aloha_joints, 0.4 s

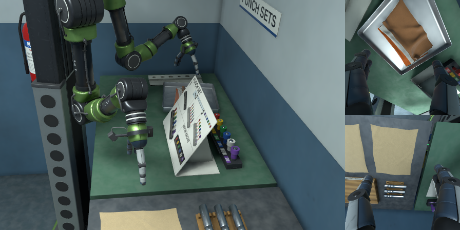R joints 44 -7 138 -16 -94 -162, 307 -478 1098, 0 0 -100, -37 93 0, 126, tips 0 -75 146, 12 74 147, -12 74 147. L joints 45 6 110 42 -105 112, 421 459 1022, 0 0 -100, 79 -62 0, 126, tips 0 76 145, 12 -74 146, -12 -74 146. Torso joints 759. Base. Camera 453 -1310 1798, -5 85 -52, 100 8 4
[0.784, 0.097, 1.923, 0.725, -1.832, 1.951, 1.00, 0.000, 0.076, 0.145, 0.012, -0.074, 0.146, -0.012, -0.074, 0.146, 0.764, -0.116, 2.409, -0.271, -1.637, -2.827, 1.00, 0.000, -0.075, 0.146, 0.012, 0.074, 0.147, -0.012, 0.074, 0.147, 0.759, 0.000, 0.000, 0.000]

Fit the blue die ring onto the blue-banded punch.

done
